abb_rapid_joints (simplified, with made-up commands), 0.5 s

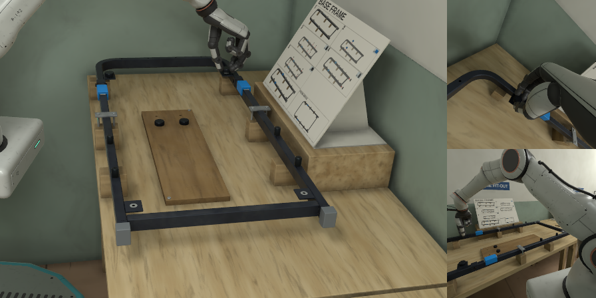R joints -44 41 68 -34 45 25, 656 525 116, -1 0 -100, 94 35 -1, 16, tips 21 48 176, 34 86 178, 9 83 178, -14 61 79, -31 60 72. Torso joints 430. Base. Camera 670 -1317 764, 0 89 -45, 100 3 6
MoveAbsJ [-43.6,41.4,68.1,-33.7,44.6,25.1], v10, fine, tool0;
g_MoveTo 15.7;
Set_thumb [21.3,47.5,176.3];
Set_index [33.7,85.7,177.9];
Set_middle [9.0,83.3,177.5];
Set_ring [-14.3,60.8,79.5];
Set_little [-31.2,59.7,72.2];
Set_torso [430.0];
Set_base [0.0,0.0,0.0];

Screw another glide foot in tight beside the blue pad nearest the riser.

MoveAbsJ [-46.8,44.2,63.9,-48.5,56.1,45.3], v150, fine, tool0;
g_MoveTo 0.7;
Set_thumb [22.5,62.4,172.3];
Set_index [31.9,76.0,175.0];
Set_middle [8.8,75.8,174.1];
Set_ring [-14.8,60.6,79.4];
Set_little [-30.5,59.0,72.1];
Set_base [0.0,-0.1,0.0];
